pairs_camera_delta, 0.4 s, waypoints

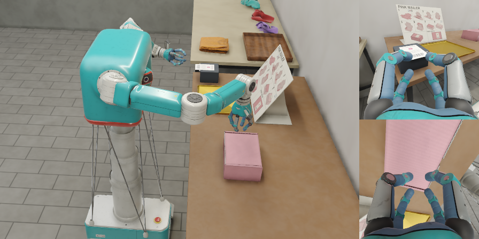R 260 31 1740, -2 82 57, -85 -32 43, 33, tips 0 -23 123, 23 0 123, 0 23 123, -23 0 123. L 20 -373 2443, 87 28 -41, -35 -26 -90, 36, tips 0 25 123, 25 0 123, 0 -25 123, -25 0 123. Base. Camera 1174, 2 -83 -56

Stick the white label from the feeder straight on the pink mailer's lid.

R: position x=+0 y=+0 z=+0 rotation rx=-0.2 ry=-0.2 rz=-0.6 grip=-1 thumb thumb_x=+0 thumb_y=+0 thumb_z=+0 index index_x=+1 index_y=+0 index_z=+0 middle middle_x=+0 middle_y=+0 middle_z=+0 ring ring_x=+0 ring_y=+0 ring_z=+0 | L: position x=+31 y=+23 z=+0 rotation rx=+0.0 ry=-1.0 rz=+0.5 grip=+1 thumb thumb_x=+0 thumb_y=+0 thumb_z=+0 index index_x=+0 index_y=+0 index_z=+0 middle middle_x=+0 middle_y=-1 middle_z=+0 ring ring_x=+0 ring_y=+0 ring_z=+0 | base forward=+1 left=+0 turn_left=+0.0
